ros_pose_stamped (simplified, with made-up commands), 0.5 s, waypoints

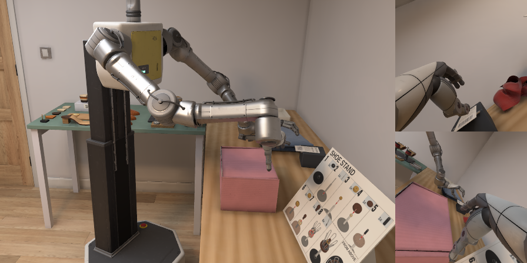R 737 -99 218, -2 37 -93, -5 93 37, 104, tips 9 -10 133, 25 111 135, 6 112 135, -11 113 131. L 718 350 142, 85 15 -50, -50 -5 -86, 50, tips 13 -18 134, 25 -84 135, 7 -84 135, -11 -84 131. Base. Camera 1015 -1222 693, -43 84 -33, 88 47 2
right_pose: {position: {x: 0.7371, y: -0.0991, z: 0.2179}, orientation: {x: 0.027, y: -0.981, z: -0.190, w: 0.006}}
right_gripper: {position: 0.1037}
right_thumb: {thumb_x: 0.0088, thumb_y: -0.0102, thumb_z: 0.1327}
right_index: {index_x: 0.0247, index_y: 0.1107, index_z: 0.1354}
right_middle: {middle_x: 0.0064, middle_y: 0.1125, middle_z: 0.1352}
right_ring: {ring_x: -0.0113, ring_y: 0.1130, ring_z: 0.1311}
left_pose: {position: {x: 0.7182, y: 0.3496, z: 0.1423}, orientation: {x: -0.653, y: 0.571, z: -0.311, w: 0.389}}
left_gripper: {position: 0.0497}
left_thumb: {thumb_x: 0.0132, thumb_y: -0.0180, thumb_z: 0.1339}
left_index: {index_x: 0.0247, index_y: -0.0839, index_z: 0.1355}
left_middle: {middle_x: 0.0067, middle_y: -0.0839, middle_z: 0.1351}
left_ring: {ring_x: -0.0112, ring_y: -0.0841, ring_z: 0.1313}
base: {forward: 0.0000, left: 0.0000, turn_left: 0.000}

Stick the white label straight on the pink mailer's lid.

right_pose: {position: {x: 0.7379, y: -0.0992, z: 0.2173}, orientation: {x: 0.027, y: -0.982, z: -0.189, w: 0.006}}
right_gripper: {position: 0.1033}
right_thumb: {thumb_x: 0.0083, thumb_y: -0.0103, thumb_z: 0.1336}
right_index: {index_x: 0.0248, index_y: 0.1122, index_z: 0.1349}
right_ring: {ring_x: -0.0119, ring_y: 0.1128, ring_z: 0.1318}
left_pose: {position: {x: 0.7028, y: 0.3910, z: 0.1182}, orientation: {x: -0.674, y: 0.506, z: -0.321, w: 0.431}}
left_gripper: {position: 0.0496}
left_thumb: {thumb_x: 0.0135, thumb_y: -0.0184, thumb_z: 0.1340}
left_index: {index_x: 0.0252, index_y: -0.0841, index_z: 0.1356}
left_middle: {middle_x: 0.0067, middle_y: -0.0841, middle_z: 0.1348}
left_ring: {ring_x: -0.0113, ring_y: -0.0840, ring_z: 0.1313}
base: {forward: 0.0001, left: 0.0000, turn_left: 0.000}
